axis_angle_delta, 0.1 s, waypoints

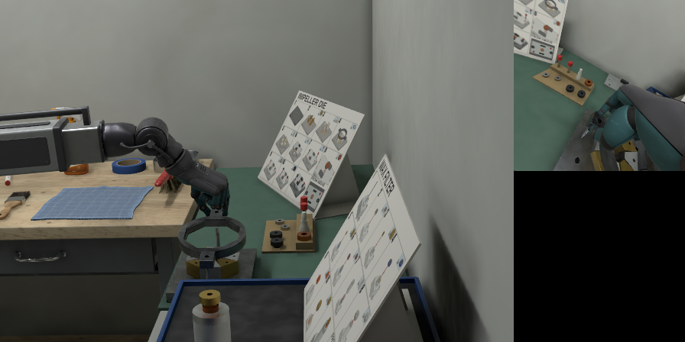R 644 -281 1025, 14 18 -97, 80 -60 1, 1, tips 15 36 121, 15 72 123, 7 32 69, -8 29 64, -17 31 57. Base. Camera -109 -1662 1573, 51 81 -28, 84 -54 -4

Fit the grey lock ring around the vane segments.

position: 0.1 0.2 -1.0; rotation: 0.76 -0.62 0.20 1.0; gripper: 0.0; thumb: 0.7 4.0 -2.5; index: 0.6 -4.0 -1.6; middle: 0.0 0.0 0.0; ring: 0.0 0.0 -0.1; little: 0.0 0.0 0.1
base: 0.1 0.0 0.0
